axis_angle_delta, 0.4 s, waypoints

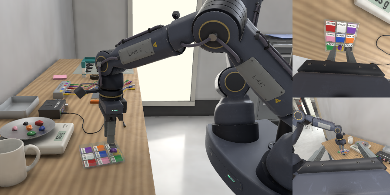R 295 -329 295, 68 73 -7, 73 -68 -1, 110. L 513 -74 59, 6 -3 -100, 14 -99 4, 31. Camera 560 668 435, -20 -93 -32, -98 20 1

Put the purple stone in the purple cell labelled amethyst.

right position: 0.0 0.0 0.0; rotation: -0.44 -0.78 0.44 0.1
left position: 0.1 -0.4 -1.4; rotation: 0.46 0.89 0.01 3.6
